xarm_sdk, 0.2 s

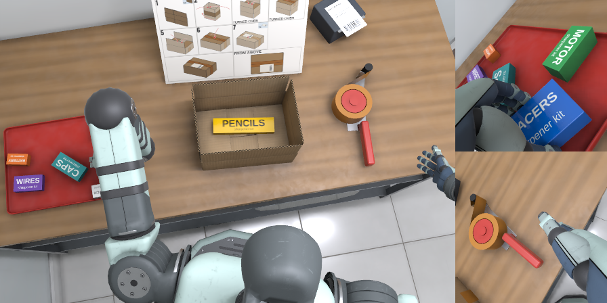R 439 -332 221, 31 88 -36, 43 -46 -77, 24, tips 46 87 62, 22 120 82, 4 127 88, -15 121 82. L 342 433 31, 17 -2 -98, 10 -99 4, 50, tips 13 -9 105, 18 -72 105, 3 -72 105, -11 -73 102. Base. Camera 110 62 1222, 25 4 -97, 18 -98 1
right.set_servo_cartesian([438.9, -332.4, 221.3, -114.9, -31.6, -5.5])
right.set_gripper_position(252)
right.move_thumb(46.5, 87.2, 62.2)
right.move_index(22.3, 120.5, 81.6)
right.move_middle(3.7, 126.9, 88.4)
right.move_ring(-14.7, 121.5, 81.7)
left.set_servo_cartesian([342.2, 432.5, 31.1, 177.7, -9.8, 6.4])
left.set_gripper_position(528)
left.move_thumb(12.7, -9.4, 104.5)
left.move_index(17.6, -71.7, 105.1)
left.move_middle(3.1, -72.4, 104.8)
left.move_ring(-10.7, -72.9, 101.9)
base.move(0.0, 0.0, 0.0)

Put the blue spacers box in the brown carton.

right.set_servo_cartesian([438.4, -332.6, 221.5, -114.9, -31.7, -5.5])
right.set_gripper_position(256)
right.move_thumb(46.8, 87.6, 62.4)
right.move_index(22.6, 119.8, 82.3)
right.move_middle(3.7, 129.0, 85.3)
right.move_ring(-14.6, 121.5, 81.7)
left.set_servo_cartesian([345.7, 428.6, 58.2, 177.8, -9.8, 5.9])
left.set_gripper_position(376)
left.move_thumb(13.0, -22.2, 103.0)
left.move_index(17.4, -64.7, 105.2)
left.move_middle(3.2, -68.6, 104.2)
left.move_ring(-10.6, -71.6, 102.0)
base.move(-0.1, -0.1, 0.0)
